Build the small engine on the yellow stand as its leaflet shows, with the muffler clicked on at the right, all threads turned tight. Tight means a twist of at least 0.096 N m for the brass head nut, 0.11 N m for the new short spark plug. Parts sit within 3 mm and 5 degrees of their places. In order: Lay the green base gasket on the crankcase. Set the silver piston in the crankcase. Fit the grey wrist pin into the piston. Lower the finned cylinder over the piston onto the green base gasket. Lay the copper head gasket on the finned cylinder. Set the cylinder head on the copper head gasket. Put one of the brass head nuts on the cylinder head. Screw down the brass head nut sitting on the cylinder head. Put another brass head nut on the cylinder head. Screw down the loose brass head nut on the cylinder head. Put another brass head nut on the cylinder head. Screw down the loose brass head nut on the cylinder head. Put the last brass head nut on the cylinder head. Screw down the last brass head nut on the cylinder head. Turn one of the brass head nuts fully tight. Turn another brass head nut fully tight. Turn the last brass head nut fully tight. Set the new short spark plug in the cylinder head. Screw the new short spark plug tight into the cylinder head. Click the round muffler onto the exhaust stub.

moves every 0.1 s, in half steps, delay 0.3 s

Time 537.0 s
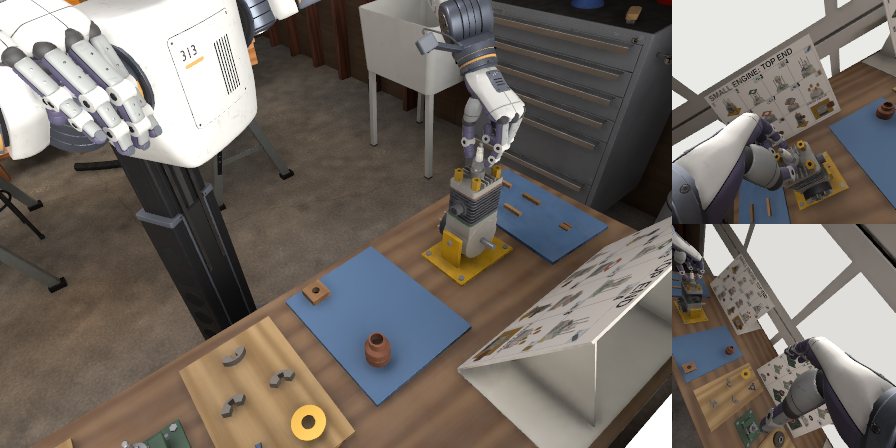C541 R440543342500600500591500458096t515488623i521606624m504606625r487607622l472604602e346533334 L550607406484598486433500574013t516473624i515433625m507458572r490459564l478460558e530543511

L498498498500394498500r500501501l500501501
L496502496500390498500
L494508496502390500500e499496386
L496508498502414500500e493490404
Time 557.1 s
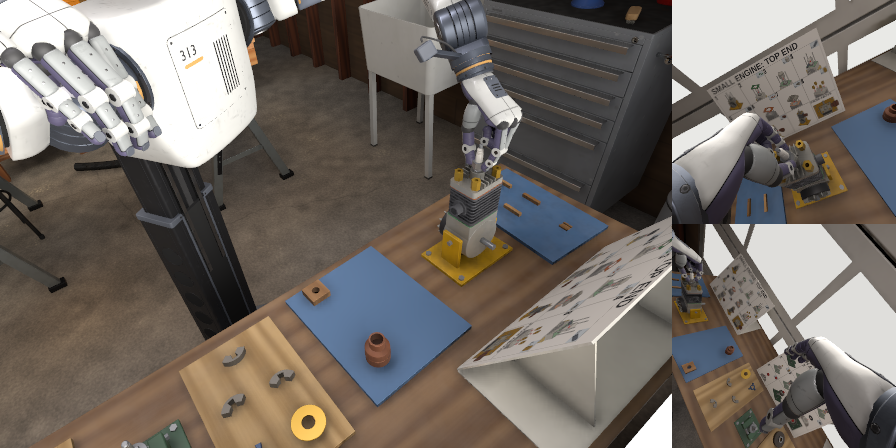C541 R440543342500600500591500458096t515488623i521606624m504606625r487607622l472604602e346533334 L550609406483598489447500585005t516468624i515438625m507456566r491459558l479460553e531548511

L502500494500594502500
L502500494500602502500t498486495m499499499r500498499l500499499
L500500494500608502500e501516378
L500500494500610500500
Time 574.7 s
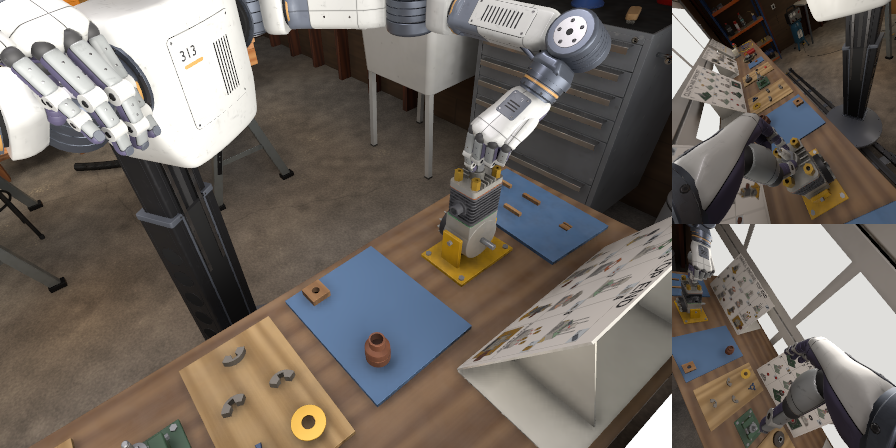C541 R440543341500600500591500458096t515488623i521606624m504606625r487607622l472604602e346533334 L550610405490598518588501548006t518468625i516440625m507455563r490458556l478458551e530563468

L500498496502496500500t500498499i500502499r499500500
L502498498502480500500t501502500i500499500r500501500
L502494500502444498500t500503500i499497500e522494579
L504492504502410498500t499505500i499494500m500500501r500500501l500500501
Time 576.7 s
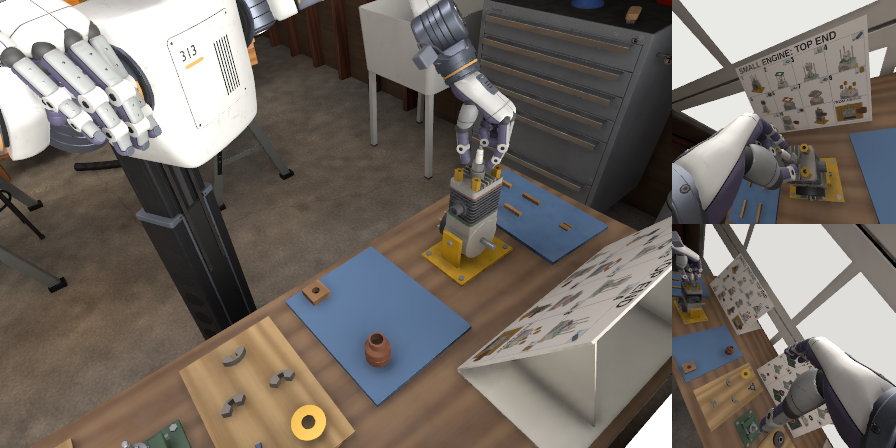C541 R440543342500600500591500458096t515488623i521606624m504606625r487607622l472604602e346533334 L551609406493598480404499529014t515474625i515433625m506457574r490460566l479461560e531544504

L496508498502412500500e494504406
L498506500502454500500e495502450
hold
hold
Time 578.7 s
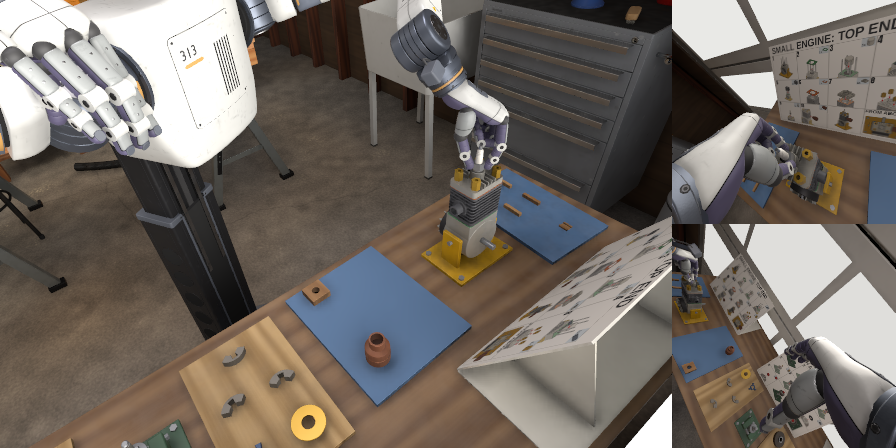C541 R440543342500600500591500458096t515488623i521606624m504606625r487607622l472604602e346533334 L550610406491598482409499542005t516467624i515438625m506457569r490460561l479460555e531545506

L504500498500572500500m500500497r500499497l500499498
L506500496498570500500
L506500496498574502500e512578486
Re498500500 L504500494500580502500t500485495m500499498r499499499l500499499e513602470
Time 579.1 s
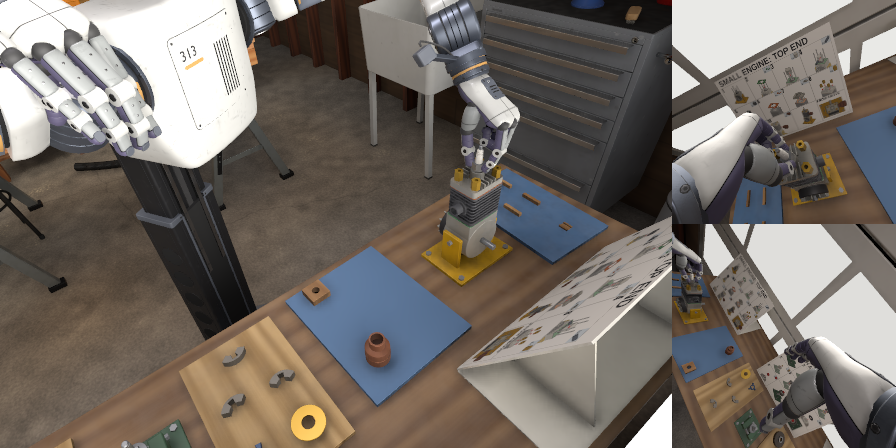C541 R440543342500600500591500458096t515488623i521606624m504606625r487607622l472604602e346533334 L550610406483598490444499583005t516467625i515438625m506456566r490460558l479460553e531547511

L502500496498578502500e509596456
L502500496498550502500
Lr500498499l500499500
L500498498500504500500
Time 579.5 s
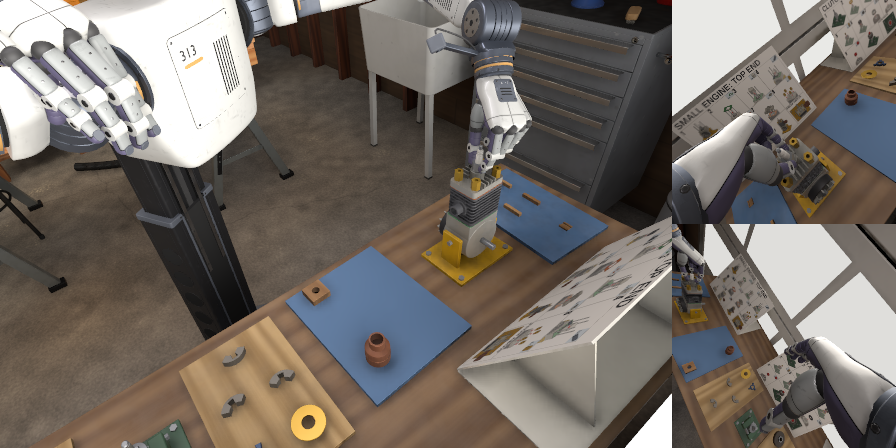C541 R440543342500600500591500458096t515488623i521606624m504606625r487607622l472604602e346533334 L551610406480598498488499599006t517468625i515439625m506456563r490459557l478459551e533564506

hold
hold
L502500498502496500500t499489497i502508498
L502500498502486500500t499497499i500502499
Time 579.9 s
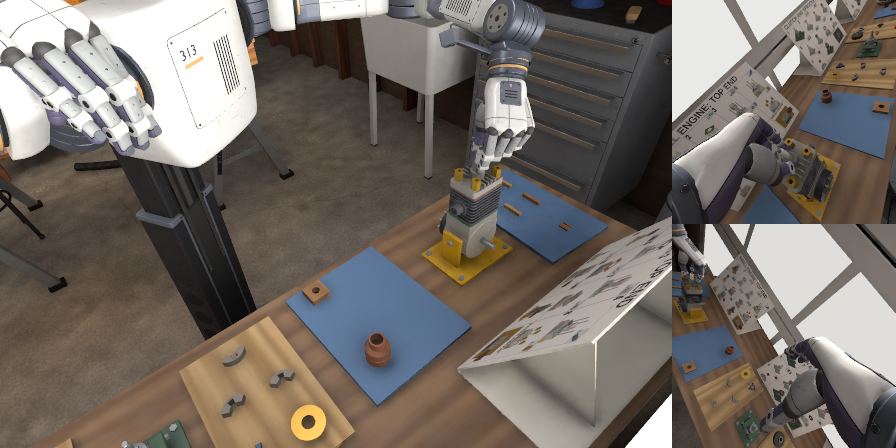C541 R440543342500600500591500458096t515488623i521606624m504606625r487607622l472604602e346533334 L550610406480598500503500600006t517468625i515439625m506455563r490457556l478458551e533566505

L502498500500460500500t500501500i500499500
L502496502500434500500t500503500i499497500e497466544
L500494502500422500500t500505500i499494500m500500501r500500501
L498494502500422500500t499504499m500502504r500501502l500500503
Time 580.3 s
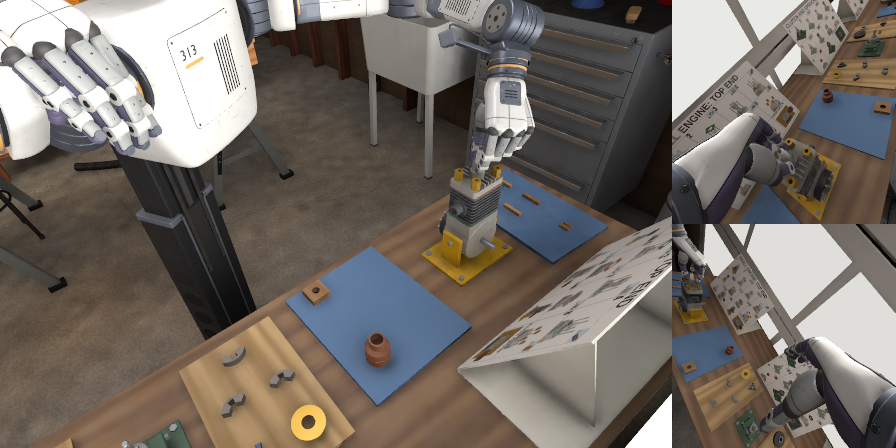C541 R440543342500600500591500458096t515488623i521606624m504606625r487607622l472604602e346533334 L551610405480598500496500600007t517469625i516439625m506455563r490457556l478458551e533565507

L496496502500424500500m500501507r500502506l501502505e496452508
L496498502500424502500t499500499m500500505r500501503l501503506
L496498500500418500500t499499500m500500503r500501506e500464482
L498502502500412500500m500500502r500501505l500500502
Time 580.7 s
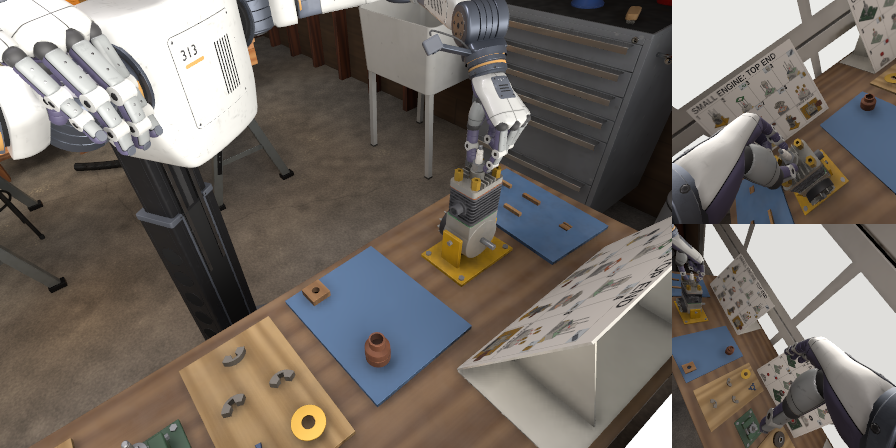C541 R440543342500600500591500458096t515488623i521606624m504606625r487607622l472604602e346533334 L551609406483598489441499581015t516474624i515433625m506457567r490458559l478459554e532556513

L498500500500404500500m500500502l500500502
L498500500500392500500m500500502e508488414
L496502498502386500500m500500502r500500501
L496506496502382498500m500500502
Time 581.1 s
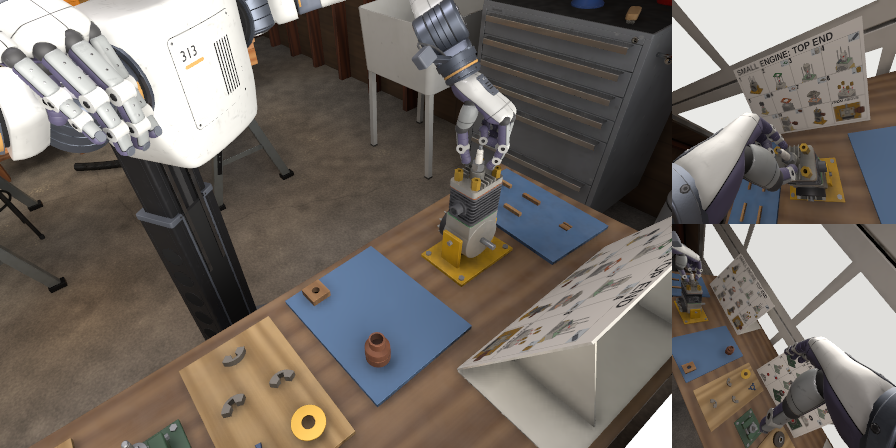C541 R440543342500600500591500458096t515488623i521606624m504606625r487607622l472604602e346533334 L550609406493598481405499532014t515474624i515432625m506457570r490460565l478460558e532551507

L494508496502406500500m500500502e497506402
L496506500502452500500
Lm500499502
hold
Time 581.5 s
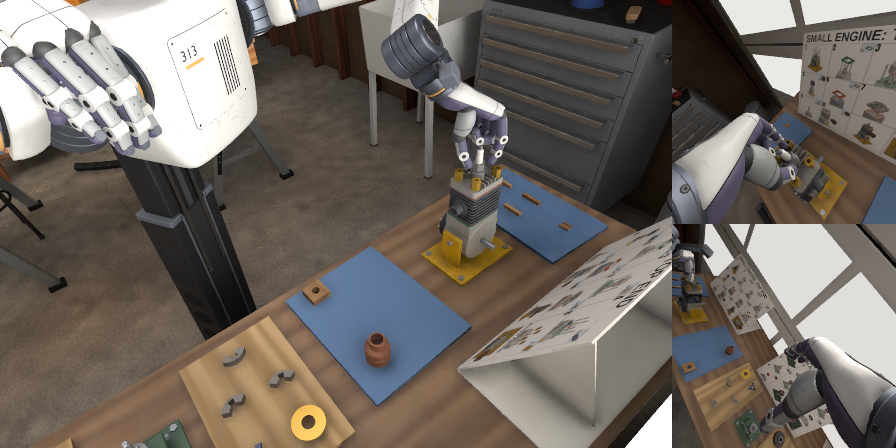C541 R440543341500600500591500458096t515488623i521606624m504606625r487607622l472604602e346533334 L550610405509598481409500459014t515474624i515432625m506458572r490460566l478461559e533551486

hold
hold
L498502496t500495500i501504500
hold
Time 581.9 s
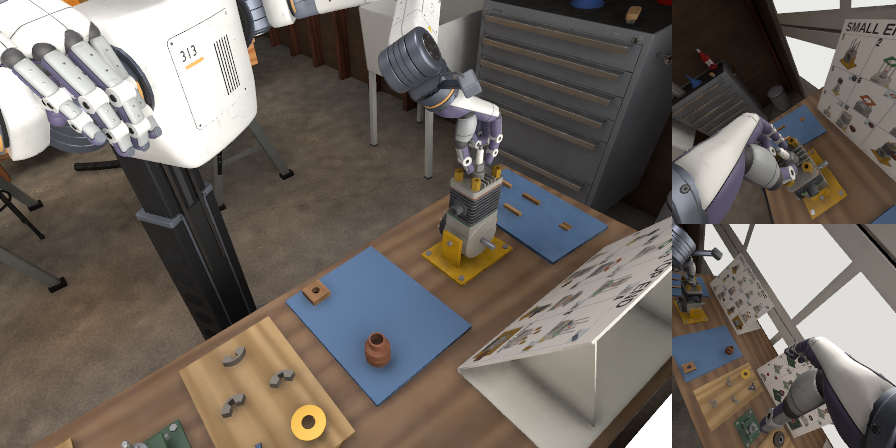C541 R440543342500600500591500458096t515488623i521606624m504606625r487607622l472604602e346533334 L550610406510598482412500453014t515474624i515432625m506457574r490460566l478461559e533551484

L500502500500502500500i500504500
Lt500496500i500499500
Lt500496500
L500500500500506500500t499500500i500501500
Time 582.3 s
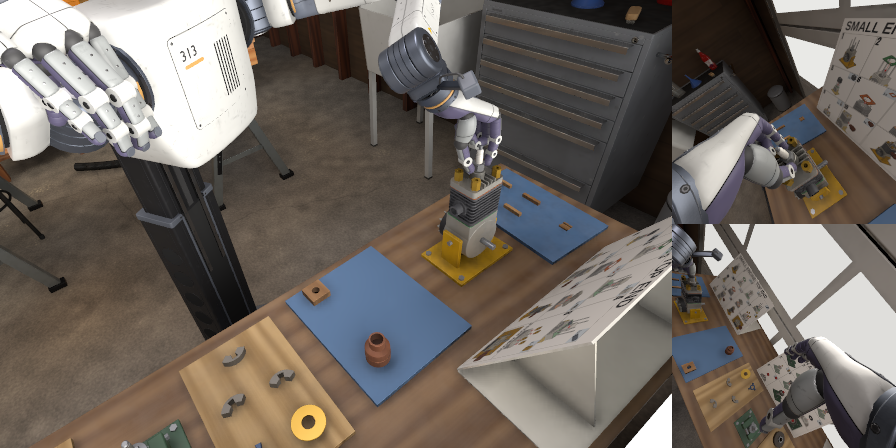C541 R440543341500600500591500458096t515488623i521606624m504606625r487607622l472604602e346533334 L550610405510598482411500453008t515469624i515435625m506457574r490460566l478461559e533551484

L502502500500528500500t501486495i502516496m500500498r500500499l501500499
L504500502500554500500t502474489i504528489m500500497r500500497l501500497
L504500502500568502500t504470486i506531486m500500497e502494568
L504498502498568500500t504470486m500500497r500500497l501500497
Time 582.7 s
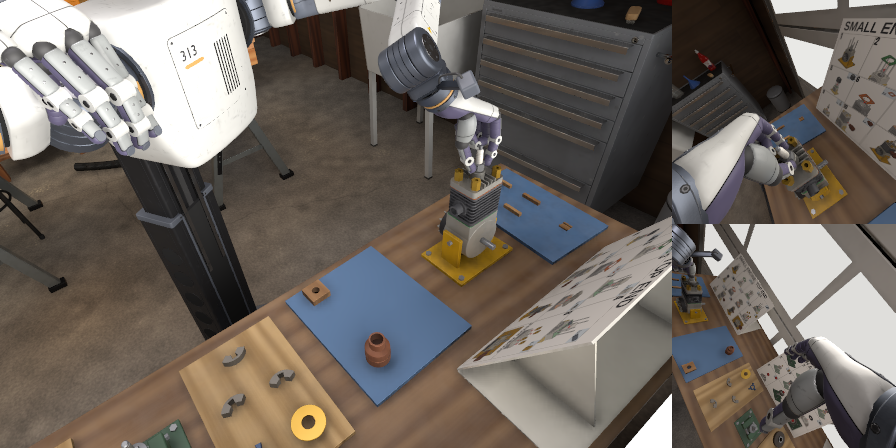C541 R440543341500600500591500458096t515488623i521606624m504606625r487607622l472604602e346533334 L550610405508598481408500461005t515467624i516436625m506457574r490460566l479461559e533551486

L504498500498552500500t507466483i502533483m500500497r500500497
L504500502500534500500t508465482i507533483m500500497l500500498
L502498500500524500500m500500497r500500497l500500498
L504498500500520500500m500500497l500499498
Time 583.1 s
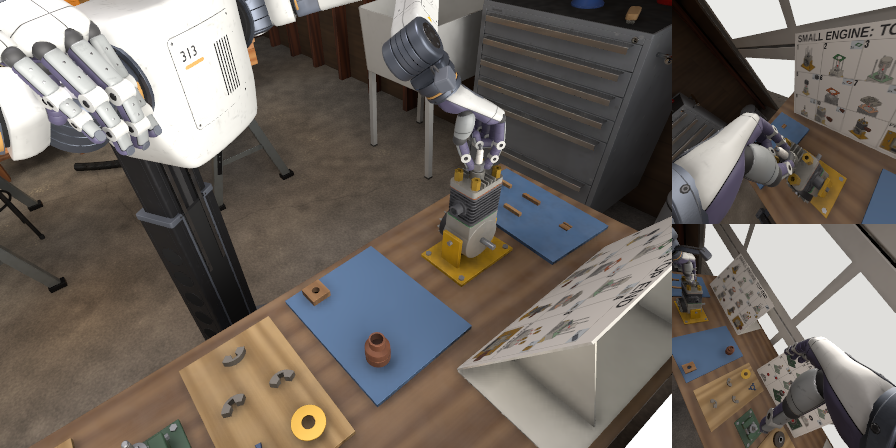C541 R440543341500600500591500458096t515488623i521606624m504606625r487607622l472604602e346533334 L550610405499598480400500504004t514466624i516438625m507456570r490460562l479461555e533551499

L504498500500520500500m500500497r500499497l500499498
L502498500500520500500
L502498498498520500500m500499497r500499498l500499498
L502498498498520500500e498496516
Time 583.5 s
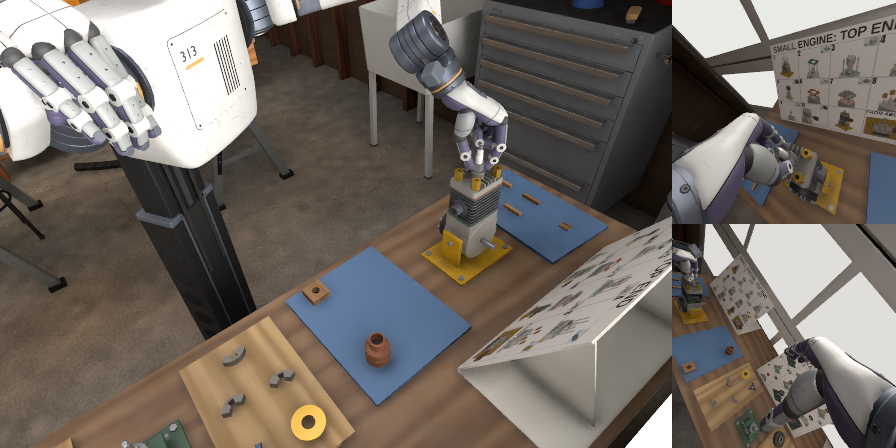C541 R440543341500600500591500458096t515488623i521606624m504606625r487607622l472604602e346533334 L550610406496598480402500520004t515466624i515438625m507456566r490460559l479460553e533551503

L502498498500520500500
L502498498500520500500r499499499l500499500
L502498498500520500500
L502498498500522500500
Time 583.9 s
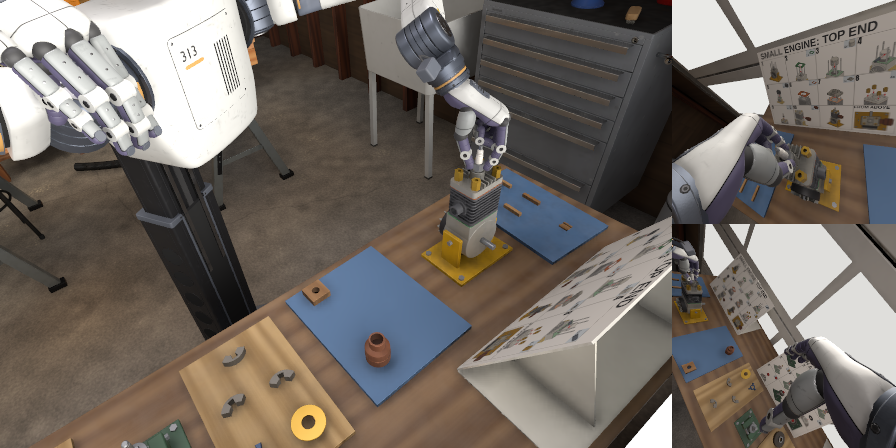C541 R440543342500600500591500458096t515488623i521606624m504606625r487607622l472604602e346533334 L550610406493598481406500534004t515466624i515438625m507455563r490459557l478459551e532551506

L502498498500522500500
L502498496498520500500
L502498496498520500500
L502498496500520500500
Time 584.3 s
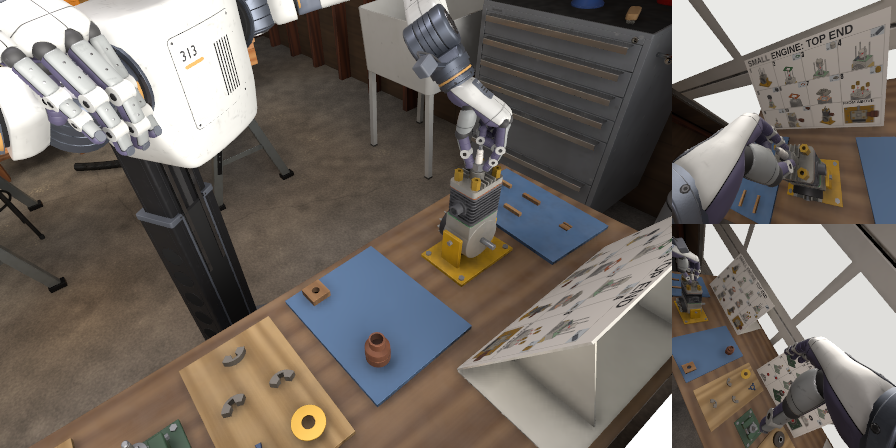C541 R440543342500600500591500458096t515488623i521606624m504606625r487607622l472604602e346533334 L550610406490598483412500548004t516466624i515438625m507455563r490458556l478458551e532552509

L502498496500520500500
L502498496500520502500
L502498496500522502500
L502498496500522500500
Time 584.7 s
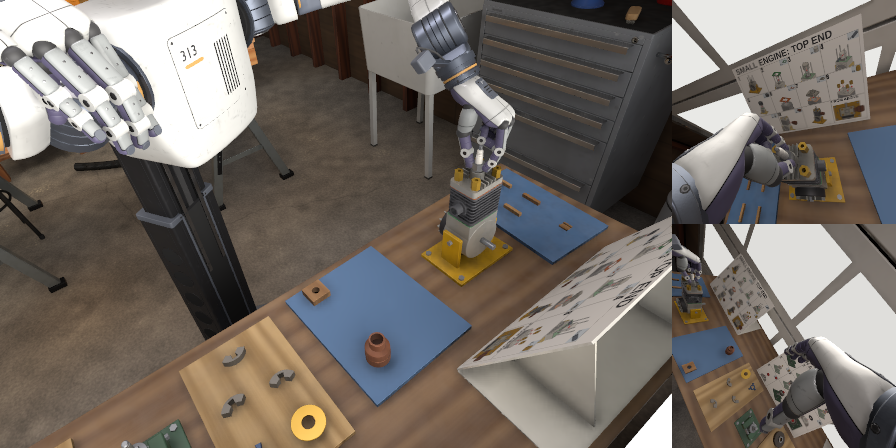C541 R440543342500600500591500458096t515488623i521606624m504606625r487607622l472604602e346533334 L550610406488598484420500559004t515466624i515439625m507455563r490458556l478458551e532553511

L502498496498520500500e498494506
L502498496498520500500
L502498496500522500500
L502498496500522500500
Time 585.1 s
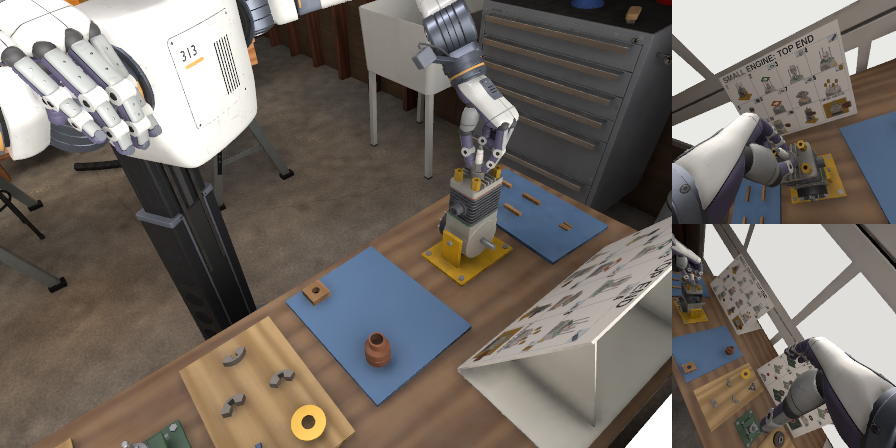C541 R440543342500600500591500458096t515488623i521606624m504606625r487607622l472604602e346533334 L550610406485598486429500571004t516466624i515439625m507455563r490458556l478458551e531553512

L502498496500520500500
L502498496500518500500
L502498496500512500500
hold
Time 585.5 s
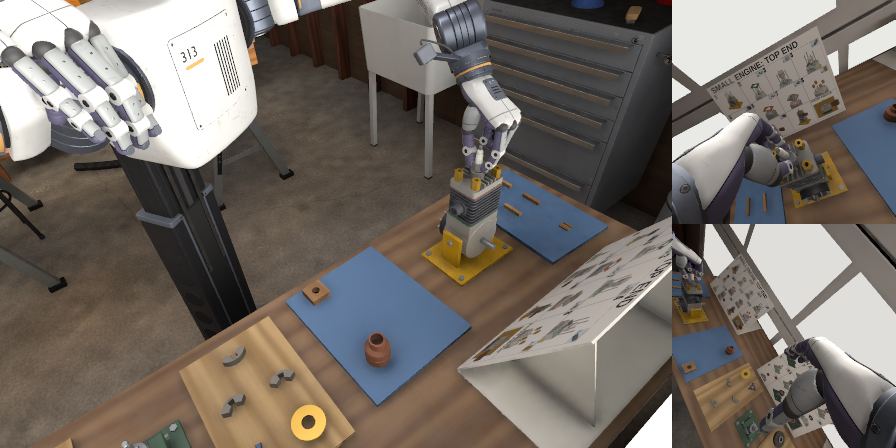C541 R440543342500600500591500458096t515488623i521606624m504606625r487607622l472604602e346533334 L550610406483598488441500580004t516466624i515439625m507455563r490458556l478458551e531554513

hold
L502498496500490502500t503472488i505525489r500499500
L502498498500482502500t501490497i502509497
L502498498500480500500t500501500i500499500r500501500
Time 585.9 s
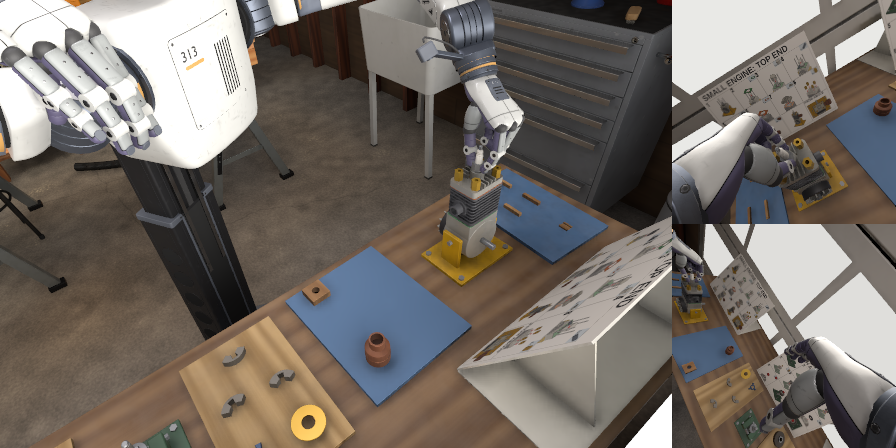C541 R440543342500600500591500458096t515488623i521606624m504606625r487607622l472604602e346533334 L550610406483598489445500584004t516466624i515439625m507455563r490458556l478458551e531554513

L502496498500482500500t501503500i500497500r500501500
L502494500500486500500t501504499i500495500
L500490500500490500500t500508499i499491500m500501505r500501502l501502502
L498494500500494500500t499508500i500495501m500502507r500501506l500501502
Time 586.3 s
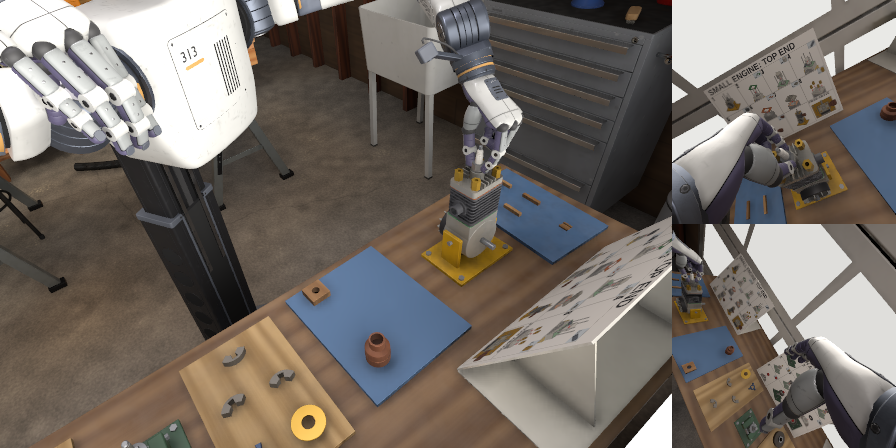C541 R440543341500600500591500458096t515488623i521606624m504606625r487607622l472604602e346533334 L551610406484598487437500577008t516470625i516438625m507455563r490458556l478458551e531553513

Lt499505501i500497501m500502507l500502505
Lt499500500m500500506l500501504
Lr500500502
Lt500499500r500500502l501500502
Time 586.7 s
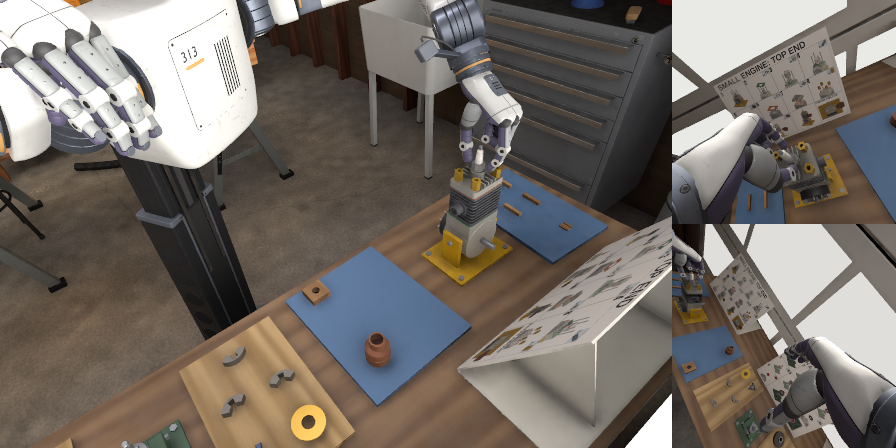C541 R440543341500600500591500458096t515488623i521606624m504606625r487607622l472604602e346533334 L551609405485598486432500573019t516478624i515430625m507457568r490459560l478459553e531552513

Lm499499502r500500502
L500500502r500500502l500500502
Lr500500502l500500502
hold
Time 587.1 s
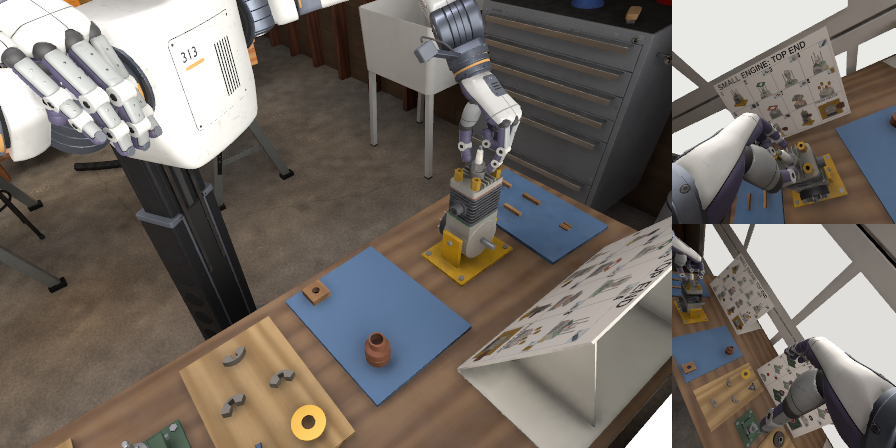C541 R440543341500600500591500458096t515488623i521606624m504606625r487607622l472604602e346533334 L551609406485598486432500573019t515477624i516430626m506456574r490459565l479461558e531552512

hold
L500504502500496500500t500496499i500505499
L500508502500492500500t501484496i502517495m500500498r500500498l501500498
Lt500494499i500507498m500500499r500501500l501500500
Lt501484496i502515495m500500498r500500498l500500498
Lt501485495i502515495m500500497r500500497l500500497
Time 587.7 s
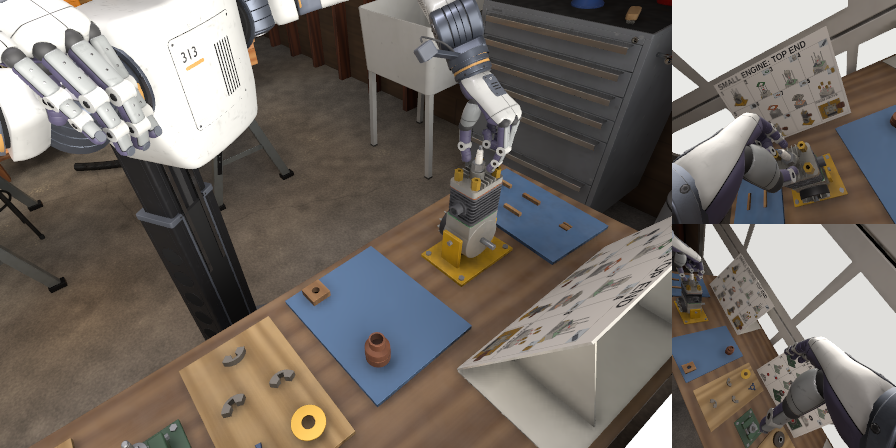C541 R440543341500600500591500458096t515488623i521606624m504606625r487607622l472604602e346533334 L551610406485598486430500571010t516472623i516437624m506456574r490459566l479461559e531553513

Lt501485496
Lt501489497i501511497m500500497r500500497l501499498
Lt500494499i500507499m500500497r500500497l501499498
Lt501493498i501508498m500500497l500499498
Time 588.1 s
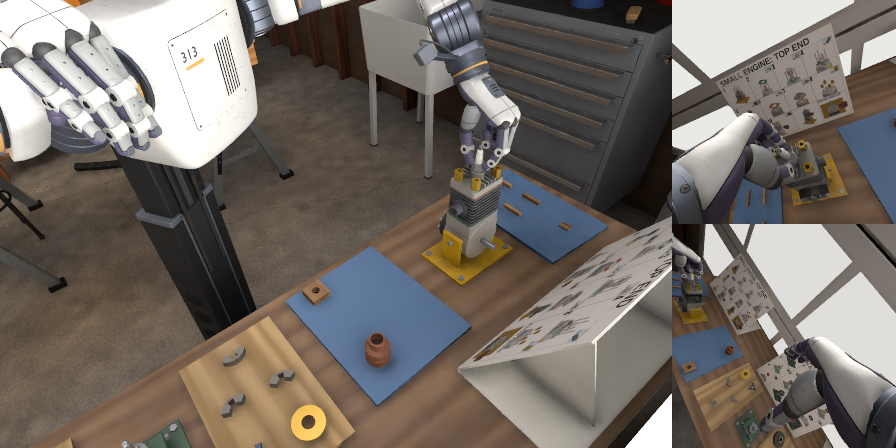C541 R440543341500600500591500458096t515488623i521606624m504606625r487607622l472604602e346533334 L551610406485598486429500571005t516468623i516439624m506456571r490460563l479461556e531553513

L500504500t502481493i503520492m500500497r500499497l500500498
Lt504469486i506531484m500500497l500499498
L500504500500502500500t504468485m500500497r500499498
Lt504467484i507532483r500499498l500499499
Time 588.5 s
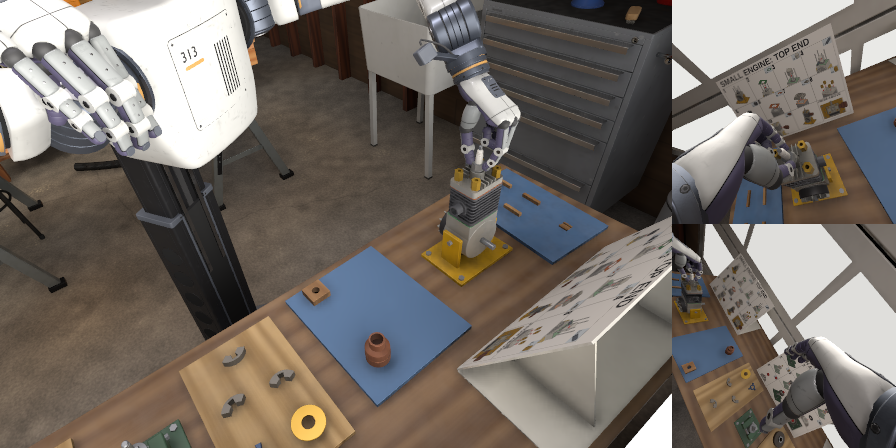C541 R440543341500600500591500458096t515488623i521606624m504606625r487607622l472604602e346533334 L551610406485598485429500571005t515468623i516439624m506456567r490459559l479459553e531553513

Lm500499498l500499499
Lt504467485r500499499
L502504500500506500500
L502504500500512500500
L502504500500516500500
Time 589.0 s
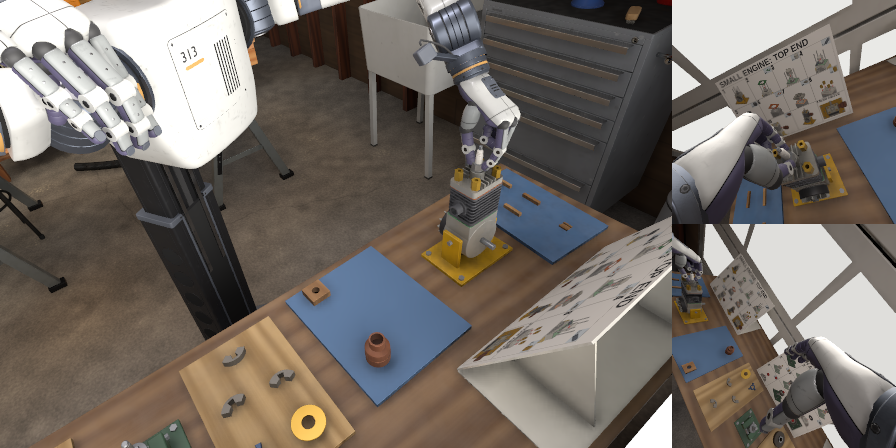C541 R440543342500600500591500458096t515488623i521606624m504606625r487607622l472604602e346533334 L551610406485598485430500571005t515467623i516440624m506455563r490458557l478458551e531553513

L500504498500516500500e500498502
L500504498500516500500
L500504498500516500500
L500504498502516500500
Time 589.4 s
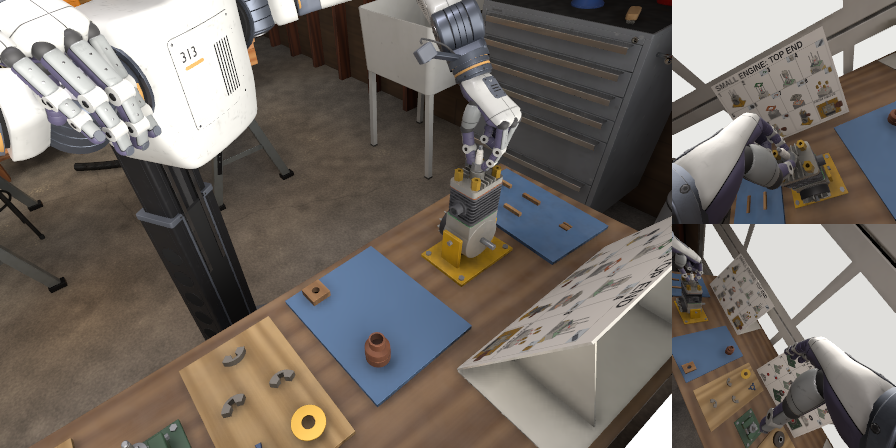C541 R440543342500600500591500458096t515488623i521606624m504606625r487607622l472604602e346533334 L551610406484598486436500577005t516467623i516440624m506455563r490458557l478458551e531553513

L500504498500516500500
L500504498500516500500
L500504498500518502500
L500504498500518500500
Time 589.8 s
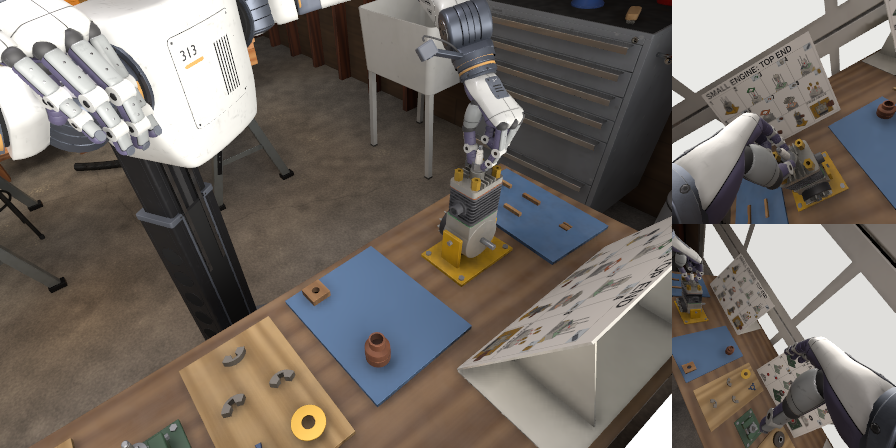C541 R440543342500600500591500458096t515488623i521606624m504606625r487607622l472604602e346533334 L551610406483598489446500584005t515467623i516440624m506455563r490458557l478458551e531554513

L500504498500516500500
L500504498500516500500
L498504498500516500500
L498504498500516500500
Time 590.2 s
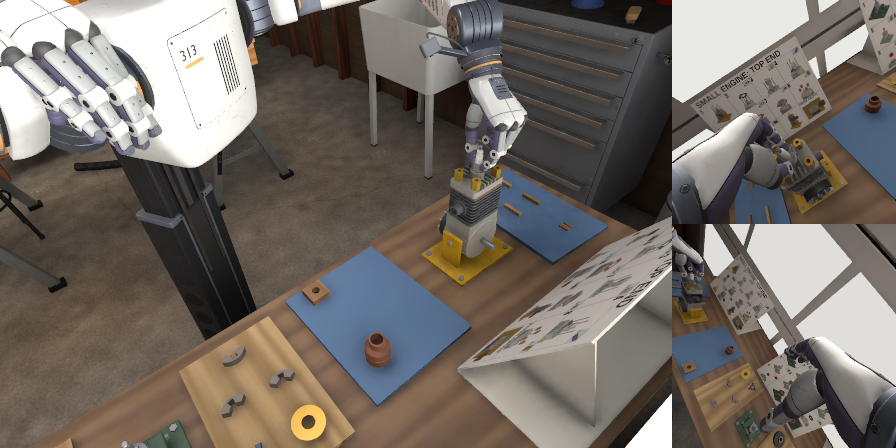C541 R440543342500600500591500458096t515488623i521606624m504606625r487607622l472604602e346533334 L551610406482598491456500590005t515467623i516440624m506455563r490458557l478458551e532556513

L498504498502516500500
L498504498502516502500
L498502498500516502500
hold
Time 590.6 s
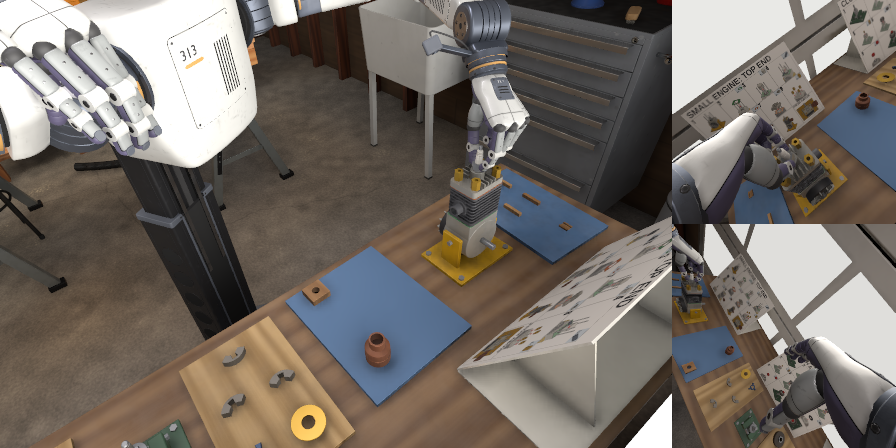C541 R440543342500600500591500458096t515488623i521606624m504606625r487607622l472604602e346533334 L551610406481598493466500594005t515467623i516440624m506455563r490458557l478458551e532558512

hold
L498504500500502500500
hold
hold
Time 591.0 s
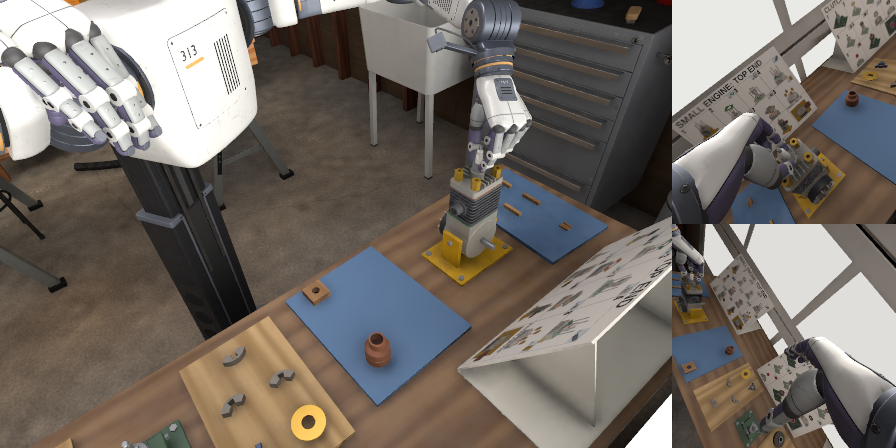C541 R440543342500600500591500458096t515488623i521606624m504606625r487607622l472604602e346533334 L551610406480598494473500596005t515467623i516440624m506455563r490458557l478458551e532559511

L500504500500490500500t503474490i505525489r500499499e500490500
L500504500502482500500t501491497i502509497r500500499e498482506
L500502500502480500500t500501500i500499500r500501500
L502502500500482500500t501503500i500497500r500500501
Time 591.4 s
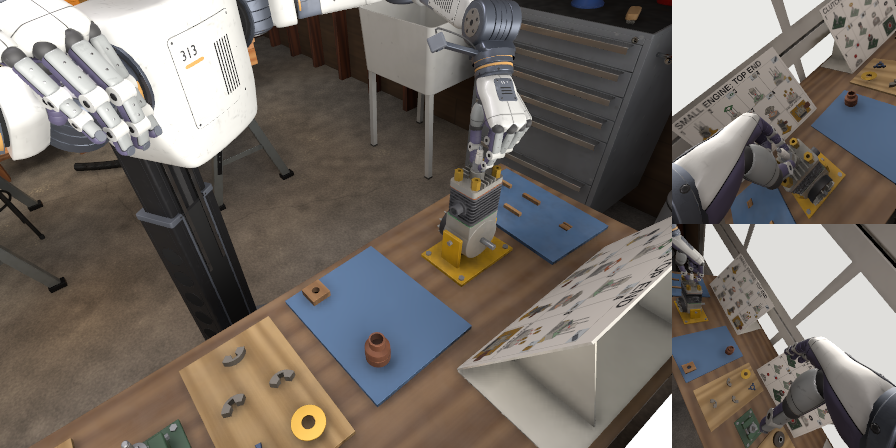C541 R440543342500600500591500458096t515488623i521606624m504606625r487607622l472604602e346533334 L551610406480598494473500596005t515467623i516440624m506455563r490458557l478458551e532559511

L502498500500486500500t501504500i500495500
L502492502500488498500t501508501i500492501m500502503r500502503l501502502
L500490500i499494501m500500506r500503504l500501503
Lt500504501m500500506r500501506l500502505
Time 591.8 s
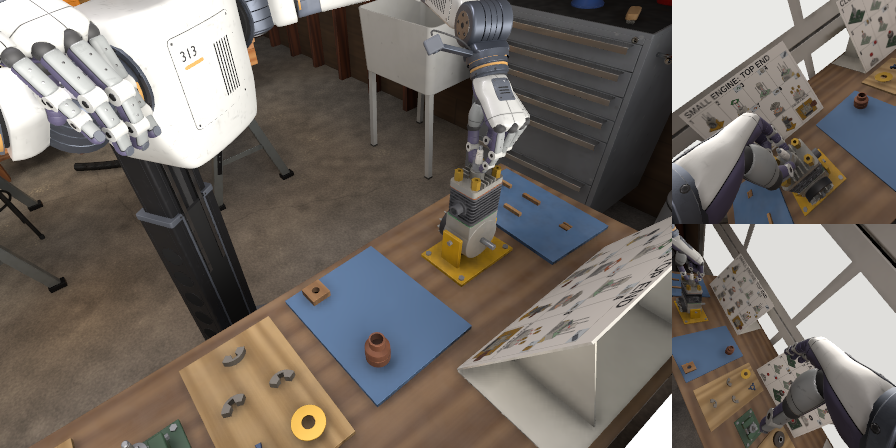C541 R440543341500600500591500458096t515488623i521606624m504606625r487607622l472604602e346533334 L551610406481598492460499591010t515471623i516436624m506455563r490458557l478458551e532556512

L500500500m500500506r500500504l500501503
Lm500501505
Lt500498500m500500505r500500503l501501504
L500504500500496500500t500489498i501509498m500500502r499500502l501501503
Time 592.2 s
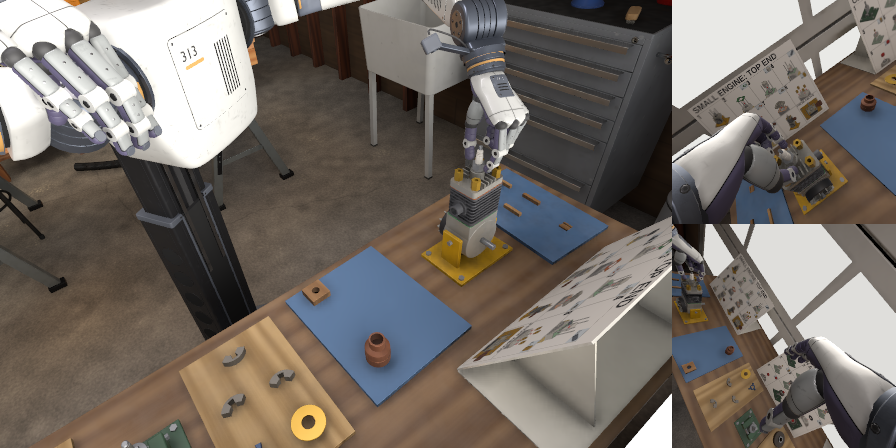C541 R440543341500600500591500458096t515488623i521606624m504606625r487607622l472604602e346533334 L551609406482598491457500590019t515477624i515430625m506456570r491460563l478460556e532555512

L500508500500488500500t500497500i500503500m500500501r499500502
L500504502500466500500t501487497i502512497m500500499r500500499l500500499
L498498502500442500500t502477492i503522492m500500497r500500497l500500498e498488506
L496494502500426500500t500504501i499496501m500500501r500500501l500500501
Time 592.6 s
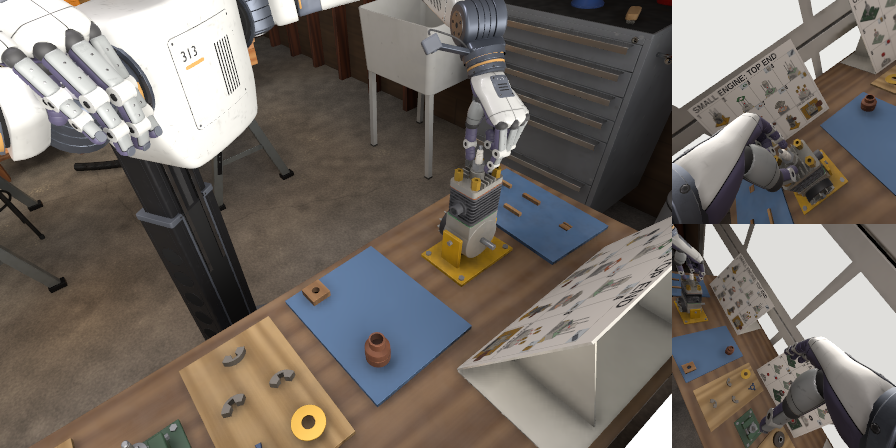C541 R440543341500600500591500458096t515488623i521606624m504606625r487607622l472604602e346533334 L551609406482598491455500589011t515471624i516434624m506457574r490460565l479461559e532555512

L496492502500420500500t500507501i499493502
L498496500500420500500t500508502i499493502r500500502
L498504500500420500500t500504501
L498508500500444500500t500501500i500501500
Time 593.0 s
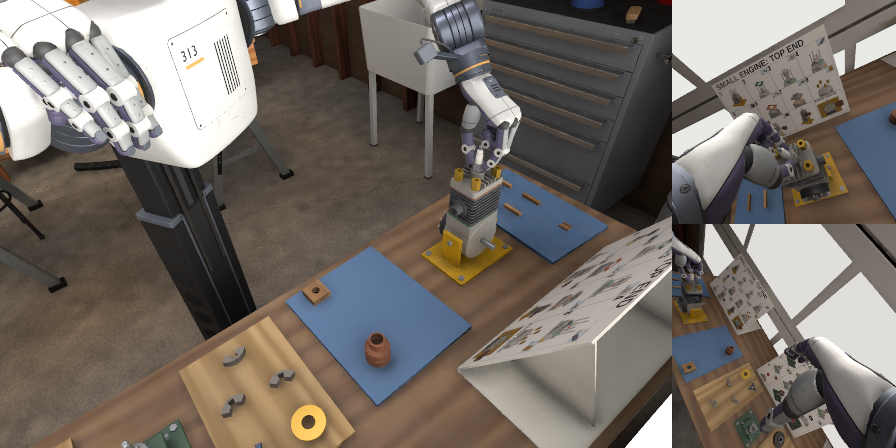C541 R440543342500600500591500458096t515488623i521606624m504606625r487607622l472604602e346533334 L551609406486598485423499564008t515470624i515436624m506457573r490460565l479461559e531552511

Lt500498500
L502502500500494500500
Lt500499500
hold
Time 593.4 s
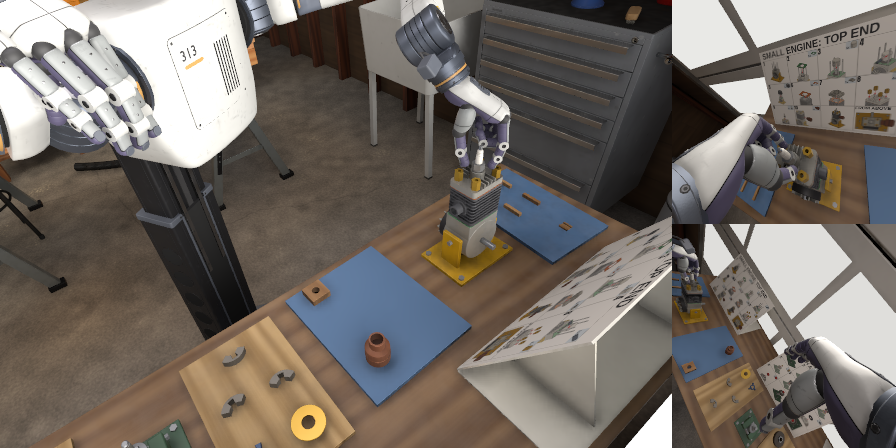C541 R440543341500600500591500458096t515488623i521606624m504606625r487607622l472604602e346533334 L550610406495598480403500523016t515475625i515432626m506457574r490460566l479461560e533552505

Lt500495500i500505500
L498502498500502500500t500494500i500506500
L498504500500504500500t500494500i500506500
Lt500499500i500504500
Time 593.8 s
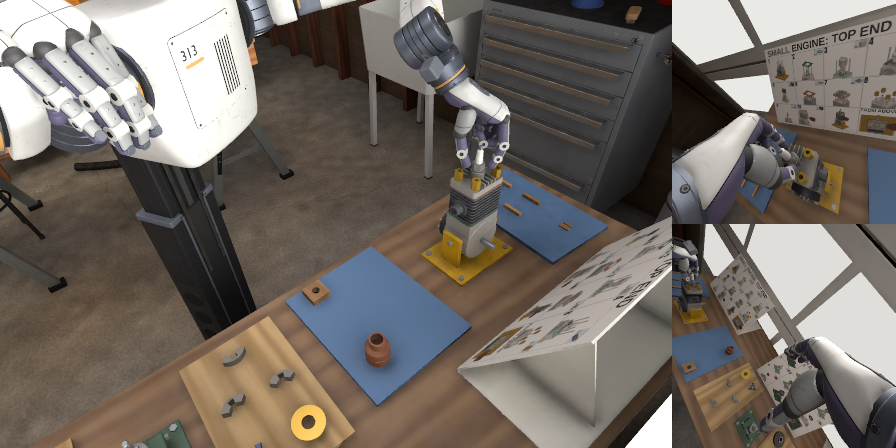C541 R440543342500600500591500458096t515488623i521606624m504606625r487607622l472604602e346533334 L551610406495598480402500522014t515474625i515433626m506457574r490460566l479461560e533552504

L500502502500502500500t501488496i502513496m500500499r500500499l500500499
L500502500t502474489i505527488m500500497r500500497l500500497
L500502500500502500500t504462481i508538479l501500497
L500500500500506500500i507536480m500500497r500500497l501499497
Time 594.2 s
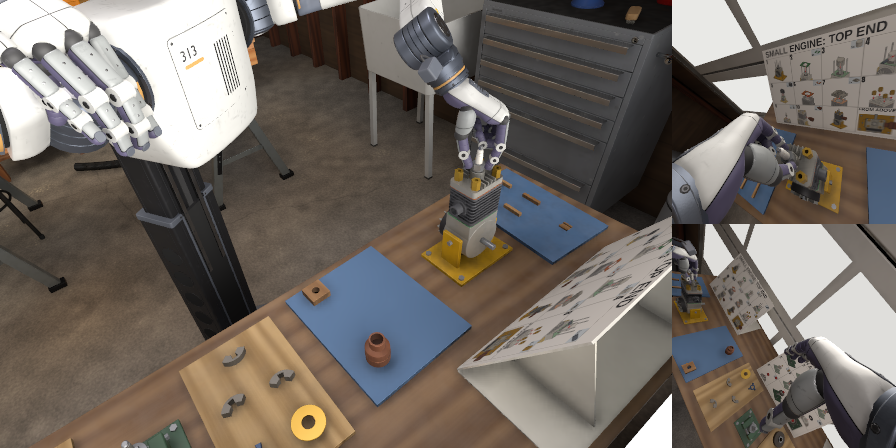C541 R440543342500600500591500458096t515488623i521606624m504606625r487607622l472604602e346533334 L550610406495598480403500524007t515469625i515438626m506457574r490460566l479461560e533552505

L500498500500512500500t506463482i507536480m500500497r500500497l501499497
L500498500500514500500m500500497
L502500500500516500500m500500497r500500497l500500498
L500500500500516500500
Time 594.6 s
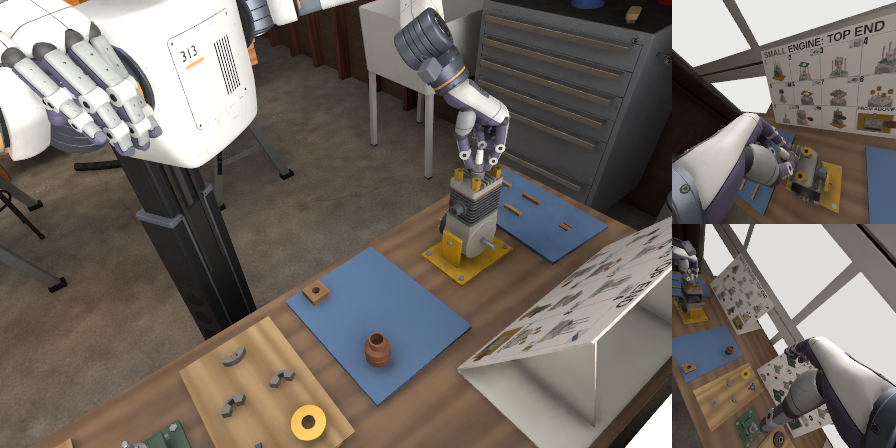C541 R440543341500600500591500458096t515488623i521606624m504606625r487607622l472604602e346533334 L550610406494598480404500528004t513467624i516439625m506456570r490460562l479460555e532552506

L500500500500516500500m500500497r500499497l500499498
L500500500500516500500
L500498500500516500500t508463482m500500497l500499498
L500500500500516500500m500500497r500499499
